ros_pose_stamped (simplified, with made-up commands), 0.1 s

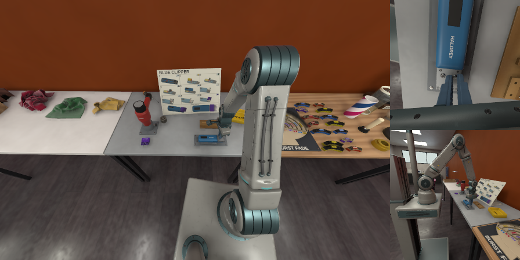R 475 76 40, 1 0 -100, 94 35 0, 7. Base. Camera -4 162 730, 58 9 -81, 16 -99 0
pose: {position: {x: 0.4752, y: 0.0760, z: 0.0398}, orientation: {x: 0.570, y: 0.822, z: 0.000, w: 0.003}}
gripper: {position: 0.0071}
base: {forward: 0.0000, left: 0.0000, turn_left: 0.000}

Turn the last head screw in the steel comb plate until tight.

pose: {position: {x: 0.4723, y: 0.0756, z: 0.0407}, orientation: {x: 0.740, y: 0.673, z: 0.002, w: 0.000}}
gripper: {position: 0.0221}
